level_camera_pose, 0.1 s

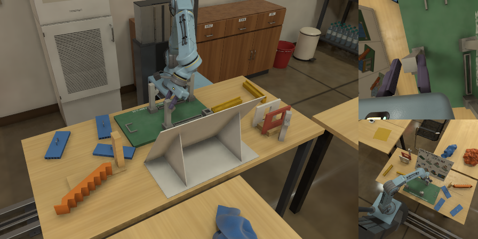R -36 659 999, -44 86 -25, -50 -1 86, 32. Base. Camera 809, 1 60 80, 100 -2 0
R491665500456586475450499586032 B500500500

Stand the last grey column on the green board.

R491664500
